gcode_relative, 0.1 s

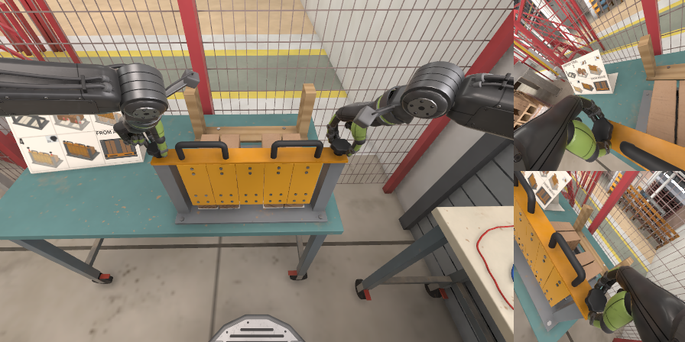R 502 -208 303, 1 -1 -100, 90 44 0, 39, tips 14 21 124, 24 75 126, 6 75 125, -10 41 64, -21 39 58. L 495 242 302, 1 0 -100, -65 -76 0, 40, tips 16 -21 124, 24 -75 125, 6 -76 125, -10 -40 65, -21 -39 58. Base. Head 0 50. Camera 100 -1 684, 64 0 -77, 0 -100 0

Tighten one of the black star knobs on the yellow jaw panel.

T1 G91 G1 X0.9 Y-0.3 Z-0.3 A-0.2 B-0.1 C-9.4 S23.2
T1 M100 (thumb) 0.4 2.1 -0.3
T1 M100 (index) -0.2 -2.1 -0.2
T1 M100 (middle) 0.0 -1.6 -0.1
T1 M100 (ring) 0.0 0.0 -2.5
T1 M100 (little) 0.6 -0.7 -1.3
T2 G91 G1 X-0.1 Y0.8 Z0.0 A0.1 B0.4 C-9.6 S23.7
T2 M100 (ring) 0.2 0.0 -1.3
